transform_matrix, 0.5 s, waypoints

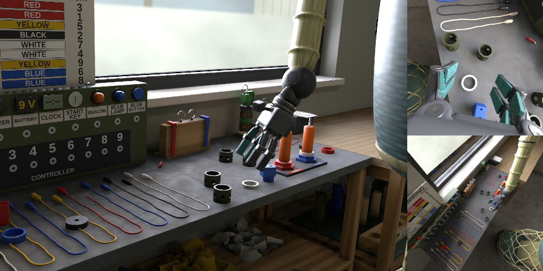R 545 -236 79, 34 37 -87, 74 -68 0, 80. Base. Camera 5 784 423, 54 -80 -24, -82 -57 5
matrix: 0.585 0.736 0.342 0.545 0.638 -0.677 0.367 -0.236 0.501 0.003 -0.865 0.079; gripper: 0.080
base: 0.000 0.000 0.000

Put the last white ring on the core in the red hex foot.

matrix: 0.554 0.763 0.333 0.545 0.661 -0.647 0.381 -0.224 0.506 0.009 -0.862 0.068; gripper: 0.079
base: 0.001 0.000 0.000
